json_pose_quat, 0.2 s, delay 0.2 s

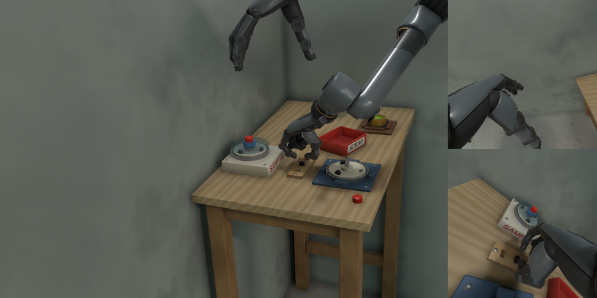R 534 -302 28, -4 -6 -100, 79 -62 1, 8, tips 17 29 108, 25 64 109, 6 44 75, -13 40 67. L 620 63 394, 0 0 -100, -100 0 0, 96, tips 17 13 122, 29 -106 123, 6 -107 125, -18 -107 121. Base. Camera 687 915 612, 3 -91 -41, -100 0 -9
{"right": {"position": [0.534, -0.302, 0.028], "rotation": [0.021, 0.898, 0.438, -0.031], "gripper": 0.008, "thumb": [0.017, 0.029, 0.108], "index": [0.025, 0.064, 0.109], "middle": [0.006, 0.044, 0.075], "ring": [-0.013, 0.040, 0.067]}, "left": {"position": [0.620, 0.063, 0.394], "rotation": [0.000, 0.707, -0.707, 0.000], "gripper": 0.096, "thumb": [0.017, 0.013, 0.122], "index": [0.029, -0.106, 0.123], "middle": [0.006, -0.107, 0.125], "ring": [-0.018, -0.107, 0.121]}, "base": [0.000, 0.000, 0.000]}

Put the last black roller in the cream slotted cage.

{"right": {"position": [0.533, -0.302, 0.014], "rotation": [0.021, 0.899, 0.437, -0.031], "gripper": 0.005, "thumb": [0.018, 0.032, 0.108], "index": [0.025, 0.061, 0.109]}, "left": {"position": [0.620, 0.062, 0.394]}}
